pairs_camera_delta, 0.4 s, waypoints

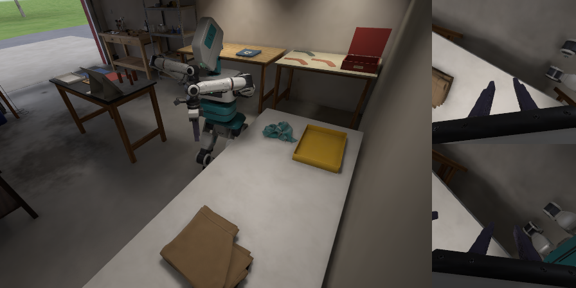R -119 -193 1333, 6 92 40, -2 -40 92, 50. L -101 -41 1133, 6 85 52, -2 -52 85, 46. Base. Camera 872, -5 -79 -61

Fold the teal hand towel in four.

R: position x=+1 y=+0 z=+0 rotation rx=+0.0 ry=-0.4 rz=-0.3 | L: position x=+1 y=+0 z=-1 rotation rx=+0.0 ry=-0.1 rz=+0.0 | base forward=-1 left=+0 turn_left=+10.2
